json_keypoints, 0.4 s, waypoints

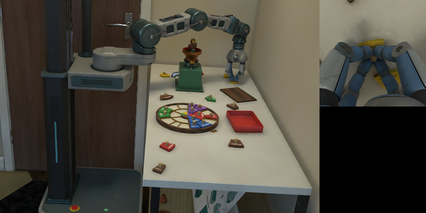R 708 258 28, 0 0 -100, -48 88 0, 11, tips 0 -13 158, 14 0 158, 0 16 158, -14 0 158. Base. Camera 250 -1911 783, 3 92 -40, 100 -1 6
{"arm": {"points": [707.6, 258.0, 148.4, 715.4, 244.8, 28.4, 700.5, 271.8, 28.4], "thumb": [0.0, -13.4, 157.8], "index": [14.4, 0.0, 158.0], "middle": [0.0, 16.4, 157.8], "ring": [-13.8, 0.0, 158.1]}, "base": [0.0, 0.0, 0.000]}

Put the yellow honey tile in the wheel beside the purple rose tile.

{"arm": {"points": [701.9, 228.0, 174.4, 705.8, 218.7, 54.4, 698.7, 237.4, 54.4], "thumb": [0.0, -0.5, 151.2], "index": [-4.9, 0.0, 146.8], "middle": [0.0, -2.5, 147.4], "ring": [4.2, 0.0, 147.4]}}
